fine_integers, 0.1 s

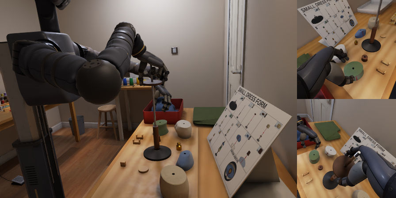R 440 -77 1135, -7 24 -97, 97 26 0, 72, tips 16 4 125, 24 91 125, 6 91 125, -10 43 56, -22 42 51. L 484 172 941, -32 -30 -90, -69 73 0, 50, tips 15 -14 124, 23 -79 125, 6 -79 125, -10 -40 66, -21 -39 60. Base. Camera 394 -878 1270, 3 97 -25, 100 -5 -8
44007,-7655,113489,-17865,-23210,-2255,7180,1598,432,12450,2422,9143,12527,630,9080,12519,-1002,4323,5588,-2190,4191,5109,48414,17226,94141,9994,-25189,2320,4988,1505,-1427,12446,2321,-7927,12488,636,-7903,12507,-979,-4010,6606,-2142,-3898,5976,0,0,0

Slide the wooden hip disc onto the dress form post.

44028,-7648,108676,-17874,-23214,-2276,5695,1571,1558,12446,2324,8661,12555,669,8404,12490,-1015,4350,5576,-2150,4188,5105,48424,17225,94130,9994,-25189,2315,4976,1541,-1440,12451,2330,-7985,12515,633,-7908,12503,-987,-4074,6521,-2079,-3898,5892,-10,3,-1
